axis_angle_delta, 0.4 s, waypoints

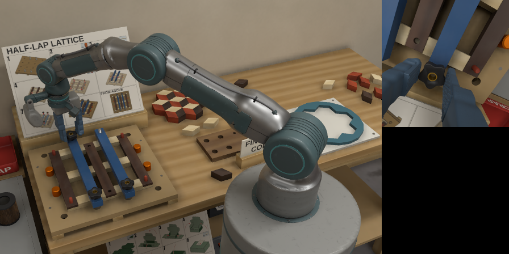R 622 450 97, -1 0 -100, -16 99 0, 38. Base. Camera -655 604 1077, 72 -34 -60, -41 -91 2

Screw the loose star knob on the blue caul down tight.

position: 1.2 -0.1 -0.1; rotation: 0.00 -0.01 -1.00 36.1; gripper: 3.1
base: 0.0 0.0 0.0
